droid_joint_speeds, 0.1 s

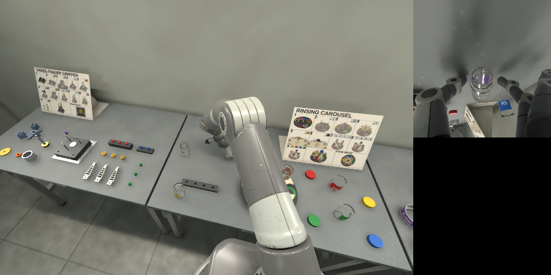R joints -30 58 -1 82 -57 55 34, 685 196 33, 27 -43 -86, 95 26 17, 67, tips 0 -46 176, 30 123 159, 0 45 178, -30 124 157. Torso joints 747. Base. Camera 16 176 854, 64 17 -75, 25 -97 0

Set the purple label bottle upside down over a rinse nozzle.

[0.86, -0.28, 0.58, 0.35, 0.51, -0.74, -0.53, 0.55, 0.000, 0.000, 0.000, 0.000, 0.000, 0.000, 0.000, 0.000, 0.000, 0.000, 0.000, 0.000, 0.000, 0.000, 0.000, 0.00]
